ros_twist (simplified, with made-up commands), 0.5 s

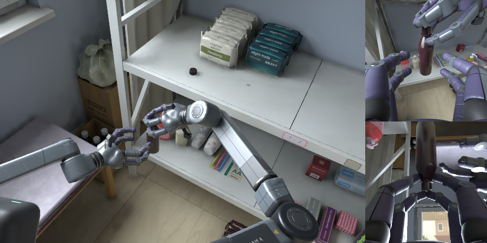R 705 -325 435, 57 56 -60, -70 71 0, 28, tips 22 -22 176, 22 25 175, -22 7 170, -22 -7 170. L 662 -267 374, 48 -84 -26, -87 -50 0, 75, tips 22 48 176, 22 -47 176, -22 -47 176, -22 47 176. Camera -98 -192 1299, 65 -21 -73, -25 -97 5

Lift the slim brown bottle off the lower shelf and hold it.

right_twist: {linear: {x: -0.001, y: -0.001, z: 0.001}, angular: {x: 0.00, y: 0.00, z: 0.00}}
right_gripper: {position: 0.013}
right_thumb: {thumb_x: 0.000, thumb_y: 0.000, thumb_z: 0.000}
right_index: {index_x: 0.000, index_y: 0.000, index_z: 0.000}
right_middle: {middle_x: 0.000, middle_y: 0.000, middle_z: 0.000}
right_ring: {ring_x: 0.000, ring_y: 0.000, ring_z: 0.000}
left_twist: {linear: {x: 0.000, y: -0.001, z: -0.001}, angular: {x: 0.00, y: 0.00, z: 0.00}}
left_gripper: {position: 0.076}
left_thumb: {thumb_x: 0.000, thumb_y: 0.000, thumb_z: 0.000}
left_index: {index_x: 0.000, index_y: 0.000, index_z: 0.000}
left_middle: {middle_x: 0.000, middle_y: 0.000, middle_z: 0.000}
left_ring: {ring_x: 0.000, ring_y: 0.000, ring_z: 0.000}
